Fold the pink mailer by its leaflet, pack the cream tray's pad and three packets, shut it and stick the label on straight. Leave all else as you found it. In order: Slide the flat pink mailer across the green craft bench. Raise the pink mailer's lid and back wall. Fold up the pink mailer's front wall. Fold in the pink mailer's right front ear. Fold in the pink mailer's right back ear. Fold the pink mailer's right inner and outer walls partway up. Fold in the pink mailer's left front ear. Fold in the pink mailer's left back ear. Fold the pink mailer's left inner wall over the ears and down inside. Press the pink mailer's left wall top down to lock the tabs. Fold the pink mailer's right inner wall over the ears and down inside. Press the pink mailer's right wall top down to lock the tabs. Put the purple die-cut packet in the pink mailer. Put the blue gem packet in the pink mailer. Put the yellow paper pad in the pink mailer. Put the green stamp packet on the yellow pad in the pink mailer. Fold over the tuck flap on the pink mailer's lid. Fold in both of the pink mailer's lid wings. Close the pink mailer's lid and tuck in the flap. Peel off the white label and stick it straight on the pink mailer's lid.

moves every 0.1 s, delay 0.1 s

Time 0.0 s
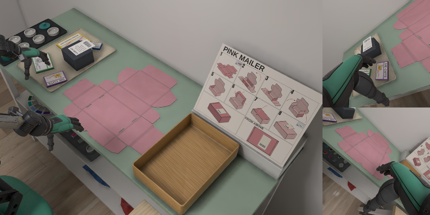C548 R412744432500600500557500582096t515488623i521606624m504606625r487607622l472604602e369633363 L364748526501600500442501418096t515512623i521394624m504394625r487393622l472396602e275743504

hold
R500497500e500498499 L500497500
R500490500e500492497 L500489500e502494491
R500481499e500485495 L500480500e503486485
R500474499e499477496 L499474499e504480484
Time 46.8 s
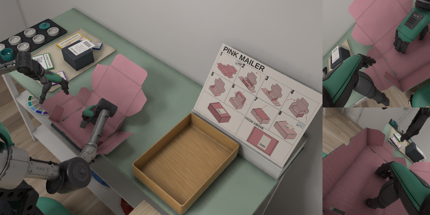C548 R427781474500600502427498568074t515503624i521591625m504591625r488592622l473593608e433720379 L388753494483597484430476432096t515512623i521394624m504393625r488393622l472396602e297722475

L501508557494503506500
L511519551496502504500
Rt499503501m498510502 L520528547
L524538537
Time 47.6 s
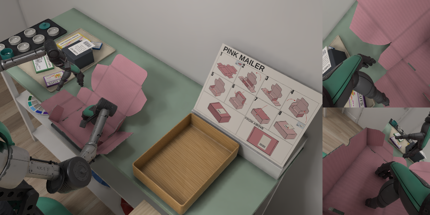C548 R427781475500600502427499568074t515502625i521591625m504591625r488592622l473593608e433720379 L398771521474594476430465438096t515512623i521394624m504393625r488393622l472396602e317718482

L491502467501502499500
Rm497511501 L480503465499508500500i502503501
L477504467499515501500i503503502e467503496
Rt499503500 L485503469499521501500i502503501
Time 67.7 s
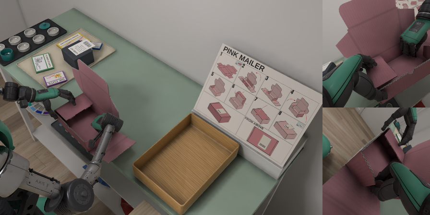C548 R441780463516597519423500564000t515535624i520549625m504550624r488553621l473548609e438720360 L397766484543590492424532444080t516499625i521405625m504404625r488401621l472404607e274717469

L501508499m500502501r500504501
R501501501 L500507500498502502500t498501500r500505501
R501506501 L497504503499510502500
R500510501 L493501507499519502500r499505502
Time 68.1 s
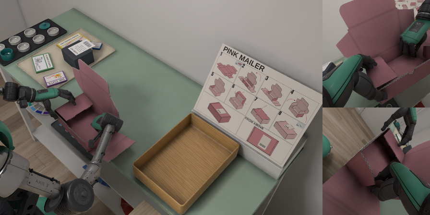C548 R441780463516597519423500564000t515536624i520549625m504550624r488553621l473548609e438720361 L397766484543590492423532446080t515501625i521405625m504405626r488402621l472404607e274715472

R501511500 L492501510500522502500t500501500r500505502
L493502510500521503500
L500502513500515503500m500500499r501504501
L509503517499506502500t500501500i500501500r501503500
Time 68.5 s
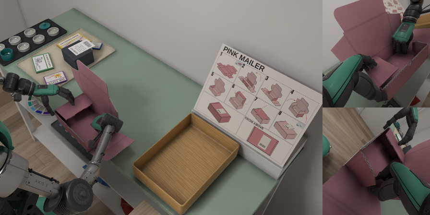C548 R441781463516597519423500564000t516536624i520549625m504550624r488553621l473548609e437720361 L395766487539591483411532468081t515502625i521405625m504406626r487405622l472404607e275702486

L515503515500501502500t500495499i500506500m500504499r500504499l500504502
L515504510503500503500t500490500m500505500e513509501
L511504505506502505500i500506500m500505500r498504500
L507505501508505506500i500505500m499505500r499504500l500503501
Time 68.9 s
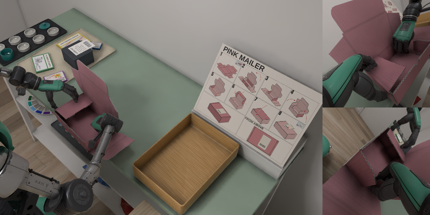C548 R441781463516597519423500564000t516536624i520549625m504550624r488553621l473548609e437720361 L399765492537592484409531473073t515497624i521410625m505409625r489410621l472407608e281698492

L506505499509506507500i500503500m499501500l500505501
L506506497509507508500t501490500i500506501m499502501
R501506499 L505506496509508508500t501483499i500509500m500504501
R501500500 L505507496508510507500r500503501l500502500
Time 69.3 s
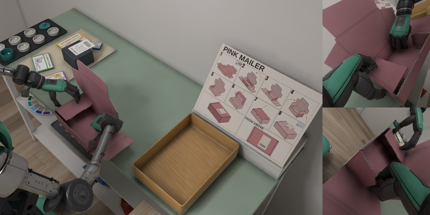C548 R441781463516597519423500564000t516536624i520549625m504550624r488553621l473548609e437720361 L401766493528596495405527485060t515489625i521416626m504413625r487416621l472412609e286699493

R501498500 L505507496505514506500t502487498i500506499m501505500l500504500
L505506497502519505500t503484497i500508499m500509499r500507500l500506500
L504506498501522505500t503484497i500508499m500509499r500510500l500509500
L503506500500523505500t502485498m500508500r501510500l500508500
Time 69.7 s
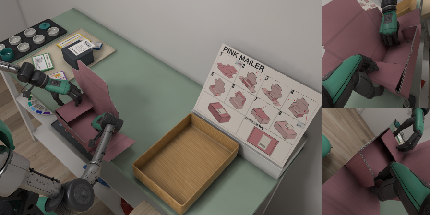C548 R442780463516597519423500564000t516535624i520550625m504550624r488553621l473548609e438720360 L403767493521598498403521508043t514481623i521426625m504418625r487418621l473418609e292693498

L502506499500523505500t502486498i500505500m500507500r500509500l500507500
L502506498499523504500t502489499r501502500l500504500
L502506498499523504500t501496500i500498501m500501501r500501500
L503505498499524504500t501499500
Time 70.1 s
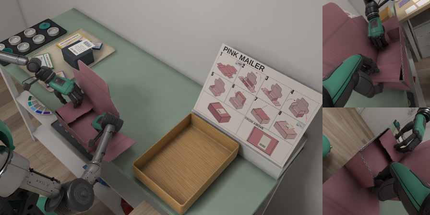C548 R441780463516597519423500564000t516535624i520550625m504550624r488553621l473548609e438720360 L403768493515599495408516534032t515476623i521432624m504425624r487424621l472426609e297692500

L502505498500521503500i500496500
L501505499501517502500t500495500i500502500m500504500l500502500
L500506500501515502500l500504500
L500506500501514502500
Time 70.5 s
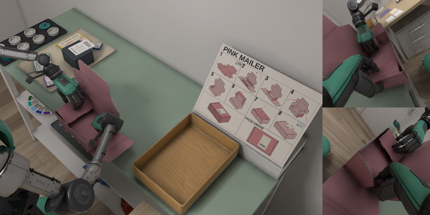C548 R442780463516597519423500564000t516535624i520550625m504550624r488553621l473548609e438720360 L404769493510599492422513561034t516477624i521429625m504425625r487424621l472427609e307695499

L499507500502511502500t500495499
L499507500503506502500
L499507500503503503500
L499507500503502504500
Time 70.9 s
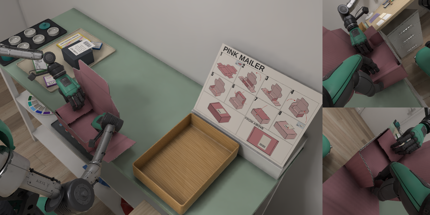C548 R441780463516597519423500564000t516535624i520550625m504550624r488553621l473548609e438720360 L404771494507600494430509571030t516474624i521430625m504428625r487424621l472430609e310696499

L499507500t499498500
L499505499
hold
Lt500496499i500504499m500503499l500503500
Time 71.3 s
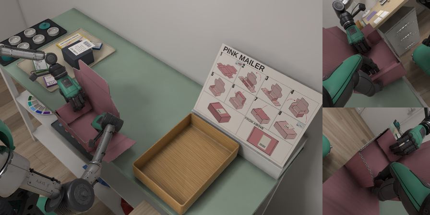C548 R442780463516597519423500564000t516535624i520550625m504550624r488553621l473548609e438720360 L404772494504600496430506572029t515474624i521431625m504428625r487424621l472430609e311696499

Lm500503500
hold
Lt500495499i500504500
L499506499501501501500t500494499m500502500r500501500
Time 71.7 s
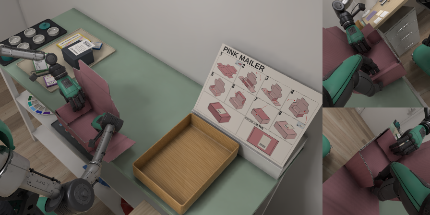C548 R441780463516597519423500564000t516535624i520550625m504550624r488553621l473548609e438720360 L404772494504600496430506571027t516473624i521432625m504430625r487424621l472433609e311696499

L499513500502501503500t500492498i500505499
L499519499503501503500t500491498i500505499m500502499l500501500
L499521499502500503500t501491498i500506499m500502499r500501500l500502500
L499517499502500502500t501490498m500502499
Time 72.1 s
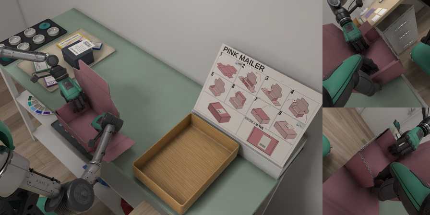C548 R441780463516597519423500564000t516535624i520550625m504550624r488553621l473548609e438720360 L404777494501600499431502572022t515471623i521435624m504432624r487425621l472433609e314698498

R500500500 L498509500t501490498i499506499m500502500r500501500e504500500
Lt501488497i499507498r500502500
L497505501t501487497i499508498m500503500
L496505501t502486496i500510498m500504499l500501500
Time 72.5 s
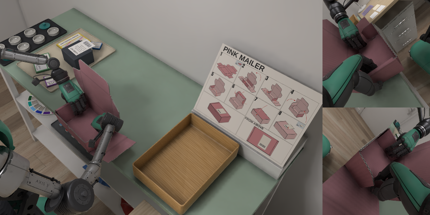C548 R442780463516597519423500564000t516535624i520550625m504550624r488553621l473548609e438720360 L403778495501600500430500572021t515470623i521434625m504433625r487426621l472435609e315697498

L496505502t502485496r500502500
L496505502t502485495i500511497m500505498
Lt502484495i499513497r500502500
hold
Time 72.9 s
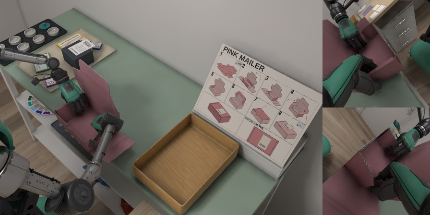C548 R442780463516597519423500564000t516535624i520550625m504550624r488553621l473548609e438720360 L403778495501600500431500572020t516468623i521434625m504433624r487429621l472436609e314697498

L497505501t502482494i499514496m501506498r500502500
hold
L496505501t502480493i500515495r500503500
L497504501
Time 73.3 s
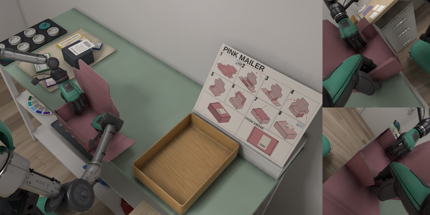C548 R441780463516597519423500564000t516536624i520550625m504550624r488553621l473548609e438720360 L403778495501600500431501572019t515468623i521434625m504434624r487431621l472436609e314697498

Lt503478492i499515495m500506498r500503500
hold
Lt503477491i499516495m500507498r500503499
L498504500t503476491i500517495m500508498r500503499l500501500
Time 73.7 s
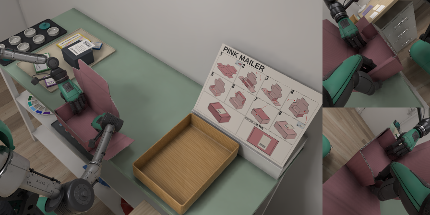C548 R441780463516597519423500564000t516536624i520550625m504550624r488553621l473548609e438720360 L402779496501600500430500572017t516467623i521435625m504434624r487433621l472436609e314697498

hold
hold
Lt503476490i499516495m500507498r500501500l500502500
hold
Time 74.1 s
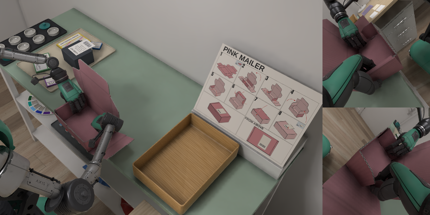C548 R441780463516597519423500564000t516536624i520550625m504550624r488553621l473548609e438720360 L402779496500600500430500572011t516465623i522439624m504438624r487436620l472437609e314697498

hold
Lt503477490i499514495m500505498r500501500l500502500
hold
hold
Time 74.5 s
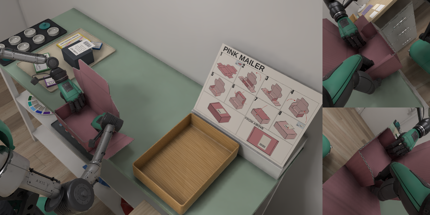C548 R441780463516597519423500564000t516536624i520550625m504550624r488553621l473548609e438720360 L402779496500600500430500572005t516462622i521442624m504441623r488437620l472439609e314697498

Lt503480492i499513495m500504499r500501500l500502500
Ri500489496
Rt500506498i500495498
Rt500499500i499500500
Ri499501500m500501500r500501500l500501500 Lt502479491i498514495m501505499r500501500
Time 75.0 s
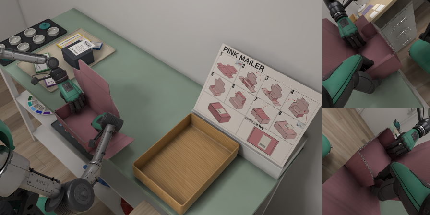C548 R441780463516597519423500564001t516535624i520550626m504550624r488553621l473548609e438720360 L402779496500600500430500572004t516461622i522442624m504441623r488438620l472441609e314697498

Rt500499500i499502500m500502500r500502500l500502500
Rt500498500i500503500m500503500r500503500l500503500
Rt500497500i500505500m500504500r500504500l500504500
Rt500491500i500517499m500512501r500509500l499513501
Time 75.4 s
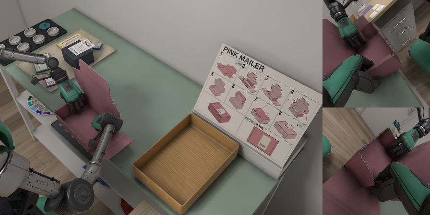C548 R441780463516597519423500564005t516531624i520549625m504553623r488556621l473551609e438720360 L402779496500600500430500572004t516461622i521443624m504442624r488439620l472441609e314697498

Rt500490500i501519500m500512502r500509501l499515501
Ri501514499r500508501l499511500
Rt499493500i501506500m500505501r500505501l500507500 Lt503477490i499516493m500507497r500501500l500502500
Rt500494500l500505500
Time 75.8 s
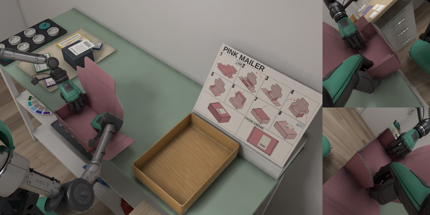C548 R441780463516597519423500564026t515525624i521567625m504565625r488566622l472565609e438720360 L402779496500600500430500572004t516461622i520442624m504442624r488439620l472441609e314697498

Rr500501500
R500485499t500495501 Lr500501500l501502499
R498461499499501501500t500492501i500502500m500503500r500503500l500504500
R492448500498505503500t500491501i500508500m500509500r500509500l500509500
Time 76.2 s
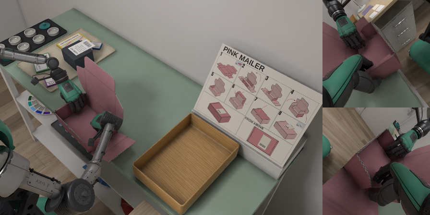C548 R441773463516597518423500564033t515519624i521567625m504567625r488567622l472569609e439718359 L402779496500600500431500572003t515461622i519443624m504442624r488440620l472442609e314697498

R486453500496511505500t500489500i500514500m500514500r500511500l500514500
R478466501494518508500t500488500i500515500m500515500r500512500l501514500
R474476502492524510500t500493500r500511500
R469484502493527510500t500499500l500505500
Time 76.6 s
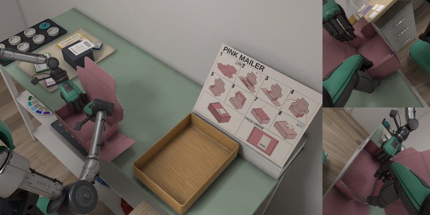C548 R435759462510599510436499577059t515508624i521581626m504582626r488579622l473584610e441717358 L402779496500600500431500572003t515461622i519443624m504442624r488441620l472442609e314697498

R469489501496529509500t500503500
R468494501501529507500
R468498502505530504500
R468501503507531501500e463524487
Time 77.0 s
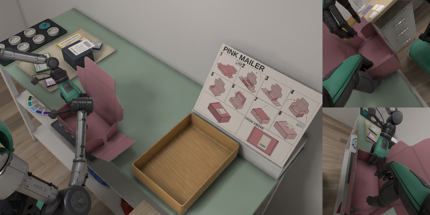C548 R420755463501600506477495597060t515509624i521584625m504584625r488585622l472587610e433723354 L402779496500600500431500572003t515461622i519443624m504442624r488441620l472442609e314697498

R467501504509531500500e453526490 Lt503478491r500501500l500501500
R467502505510531500500l500500499
R467502507510531499500
R466504513509530498500
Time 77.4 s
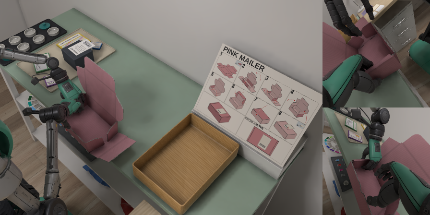C548 R409755464505599516516484597060t515509624i521584625m504584625r488585622l472587609e418731351 L402779496500600500431500572004t515461623i519443624m504442624r488441620l472442609e314697498

R463506520509529497500e443513519
R459510528508528496500e461507533
R457513535508527495500e466502545
R462516535507522494500e472498548
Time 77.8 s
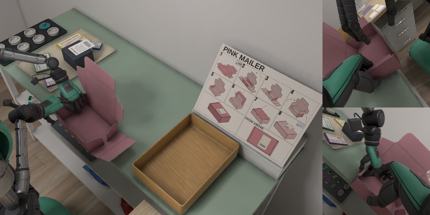C548 R394758473516596523552471580060t515509624i521584625m504584625r488585622l472587609e397736358 L402779496500600500431500572004t515461623i519443624m504442624r488441620l471442609e314697498

R470518529506517495500e484495543
R483515518504510497500e496495530
R494508508502504499500e500497514
Re501499503
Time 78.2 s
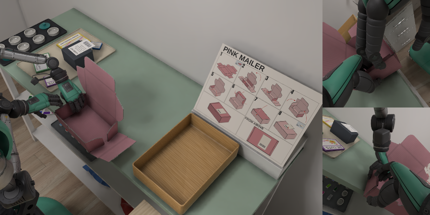C548 R384764484527593526566463565060t515509624i521584625m504584625r488585622l472587609e389735375 L402779496500600500431500572003t515461623i519443624m504442624r488441620l471442609e314697498

hold
R500500500500500500500
R501501498 Lt502484494i501512496m500505498l501502500
R503504496e508501498 Lt502489497i502509497m500503499
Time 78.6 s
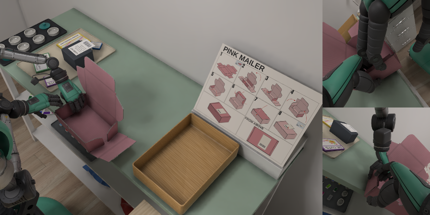C548 R384764484527593526566462565060t515509624i521584625m504584625r488585622l472587609e389735375 L402779496500600500431500572004t515461623i519443624m504442624r488441620l471442609e314697498

R504506495e512501498 Lt502492498i501507498
R504507496e512500500 Lt501494498i500506498m500502499r500499501l500501499
R503508498e508500500 Lt500495498i500504498m500501499
R503510499e505500500 Lt500495499
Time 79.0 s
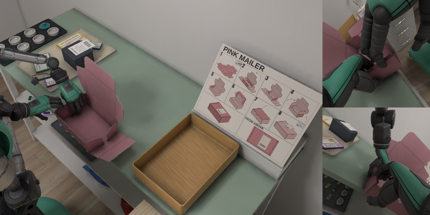C548 R385766482527592527566462565060t515509624i521584625m505585625r488585622l472587609e393735375 L402779496500600500431500572005t516463623i521442625m504442624r487440621l472443609e314697498

R504513499 Lt500496499i500504499m500501500
R505514499m499499501 Ll501500500
R506516498m499498502
R506518498 Lt501496499
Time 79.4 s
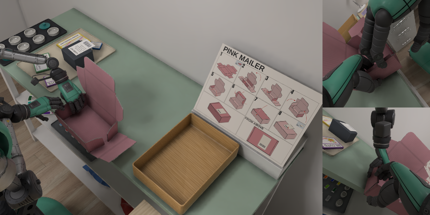C548 R385767482529591529565459564061t515509624i521584625m505586623r488585622l472587609e394735375 L402779496500600501431500572006t515463624i521442625m503441624r487440621l472442609e314697498

R506518498m499498504
Rm498497504
R506517499m498496505 Lt501497499
hold
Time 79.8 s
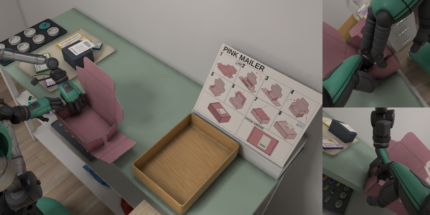C548 R385767482530591530564458564061t515509624i521584625m504586623r488585622l472587609e394735374 L402779496501600501430500572006t515463624i521442625m503441625r487440621l472442609e314697498

Rm498496505
hold
Rm499496505 Ll499500500
R506509498 Lt503488496i499508497m501504498r500501500
R504496498495500504500 Lt504478491i499514495m501506497r500503499l500501500
R504492499 Lt505474488i499516493m501507496l501502500
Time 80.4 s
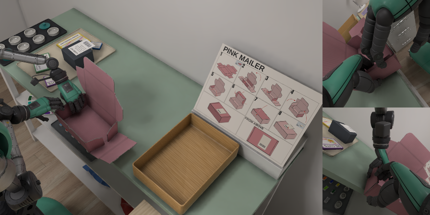C548 R385766482529591529565458564060t515509624i521584625m505585627r488585622l472587609e394735374 L402779496501600501430500572005t515462623i521442625m504442624r488440621l471442609e314697498

R502494501e488500496 Lt504475489i499516493m500507497r500503499
Rm500500498e479501493
R502494494499498501500t500498500i500502500m501504497r500502500l500501501 L500499498t502487495i500508497m500503499r500501500
R509487486500495500500e504503479 L501495496t501500500i501500500m501500500r500499500l500499500
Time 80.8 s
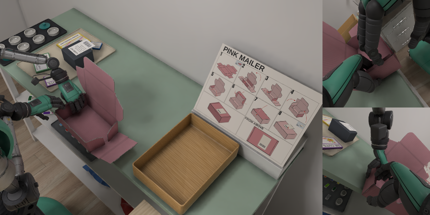C548 R386765481527593526566463566059t515509624i521584625m503582627r488585622l472587609e390736371 L402779496500600500431500572004t515461623i520443625m504442624r487442621l472443609e314697498

R520484475501491500500l500501500e522503465 L503490496500499500500t500501500i501499500m501499500l500498500
R531488463501487500500e535500450 L504487495t500501500i500499500m500498500r500497500l500497500
R539492455501485500500l500501500e543493439 L503490495t500502500i500498500m500498500r500497500l500497500
R541493453501483500500l500502499 L503495496t500502500i500497500m500497500r500496500l500497500
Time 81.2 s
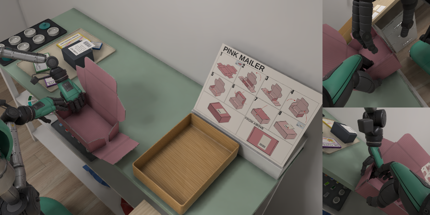C548 R395759470523592531555462574063t515508624i521586625m504586626r488587622l473586610e402735352 L403776494500600500430500572008t516464624i521441625m504440624r487440621l472441609e313695499

R541493453501483500500 L502499498t500511500i500490500m500491500r500491500l501491500
R542493454500483499500 L502501498t499516500i500486500m500487501r500487501l500487500
R542494454500483499500l499502499 L502501498t499520500i500482500m500483501r500488501l500480500
R543494455501483500500l499502499 L502500498t499520501i500482500m500481501r500486501l499479500
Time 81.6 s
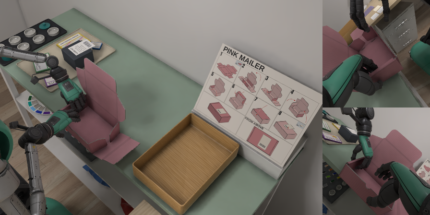C548 R412756451516592536535460585063t515508624i521586625m504586626r488587622l474585610e425720328 L404775493500600500430500571031t515476624i521429625m504430625r487429621l472430609e314695499

R541494455502483500500 L502500498t500519500i500482500m500480500r501485501l500483499
R538494456504481500500l499504499 L502500498t500515500i500486500m500485500r500485500l501489498
R530495462506480501500 L502501498r500488499l501494498
R520497471506481501500 L501501498l501495498
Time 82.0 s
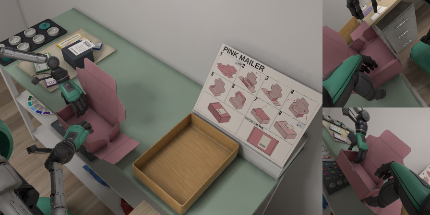C548 R428754434506590544512456589063t515508624i521586625m504586626r488587622l473586610e440689312 L405775492500600500430500572074t515497624i521408625m504408625r488412622l472409608e314696498

R513499477506482501500l499503499 L501500498l500497499
R514501478506483501500 L501500499
R520505476507483500500e471517485 L502500498r500499500
R525511479507483500500l500501499e477526495 L502500498
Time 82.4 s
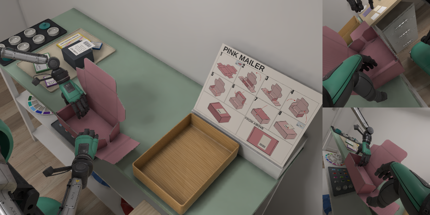C548 R434753424493586551490448585063t515508624i521586625m504586626r488587622l473588610e432688304 L405775492500600500430500571078t515500624i521407625m504406625r487407621l472405607e315696498

R528524491506487500500 L502500498
R527532505503492501500 L502501498
R517524509l500501500 L503501498
R506510505500499500500l499503499 L502502498
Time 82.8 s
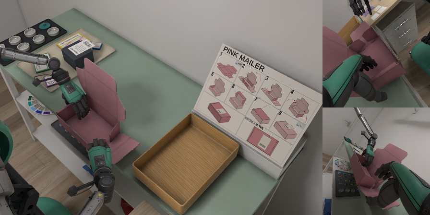C548 R444762422483582555477442578063t515508624i521586625m504586626r488587622l473585610e431700310 L406776491500600500430500571078t515500624i521407625m504406625r487406622l472405607e316696498

Rl499502499 L501508498
L500515498
Rl500501500 L501519498501500501500
Rl500501500 L502519498
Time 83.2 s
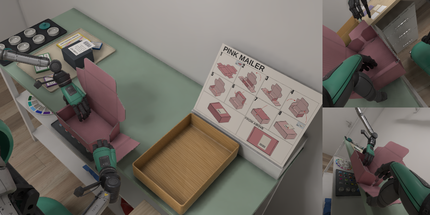C548 R444763423483582555477442578063t515508624i521586625m504586626r488587622l473584611e430701310 L407780490500600500430500571078t515500624i521407625m504406625r487406621l472405607e318699497

L502512499
Rl499502499
Lm498497501
hold
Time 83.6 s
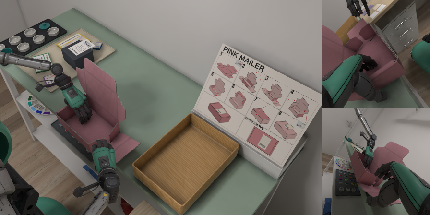C548 R444763422484582555476442578063t515508624i521586625m504586626r488587622l473585610e430701310 L408782489501600500430501572077t515500624i522407625m505409624r487406621l472405607e318700496

Rl500501500 L499510500i499499500m498496502
Rl500501500
R502500501 Lm497495502
R503501502l499502499 Lm497494502
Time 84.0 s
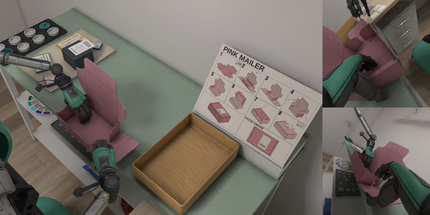C548 R444763422484582555477442578063t515508624i521586625m504586626r488587622l473584611e430701310 L408782489502600499430502572076t515500624i521408625m505409624r487406621l472405607e318700496

Rl499502499 Lm497493502
L499510501
Rl499505499 Lm497492502
Li500498500
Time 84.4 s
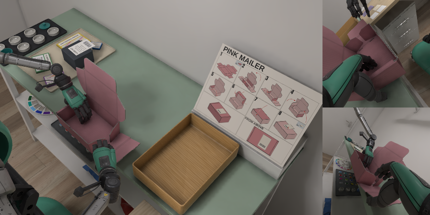C548 R444764423484582555477442578063t515508624i521586625m504586626r488587622l473583611e431701311 L408782489502600499430502572076t515500624i521407625m504409624r487406621l472405607e318700496

R508503504t500505500i500495500m500495500r500495500l499502498 Lm497491502
R521509509501500500500
R531514513502499501500t500501500i501500500m500499500r500495500l500498499 Li500498500m497490502
R534517514503499501500t500507500i500497500m500498500l500498500 Lm497490503
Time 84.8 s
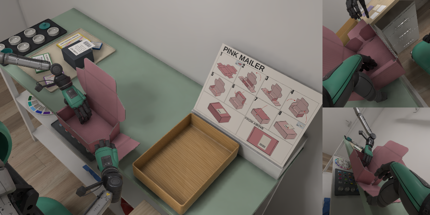C548 R447765424484581556476442578057t515511624i521582625m504582626r488583622l473585609e431703313 L407782489502600500430502572077t515500624i521407625m504409624r487406621l472405607e318700496

R526508515501499500500t500505500i500498500m500500499r500500499l500499500
R511491515498500499500t500501500i499500500m500501500r500503500l500502501 Li500501500m496489503
R499478515496501499500t500492500i500506500m500506500r500506500l500506500 Lm496488502
R492474515496502499500t500486500i500512500m500511500r500511500l500506499 Lm496487502
